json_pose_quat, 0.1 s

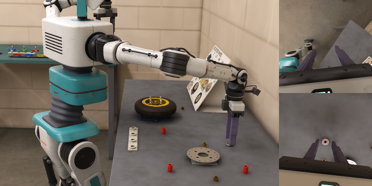R 412 -571 881, 0 0 -100, -59 -81 0, 50. L 390 337 1151, 0 0 -100, 100 6 0, 76. Base. Camera -688 -1435 1486, 57 76 -30, 81 -59 2
{"right": {"position": [0.412, -0.571, 0.881], "rotation": [0.000, -0.951, 0.310, -0.001], "gripper": 0.050}, "left": {"position": [0.390, 0.337, 1.151], "rotation": [0.000, -0.686, -0.727, 0.000], "gripper": 0.076}, "base": [0.000, 0.000, 0.000]}

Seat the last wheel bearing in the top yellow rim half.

{"right": {"position": [0.411, -0.571, 0.866], "rotation": [0.000, -0.950, 0.312, 0.000], "gripper": 0.010}}
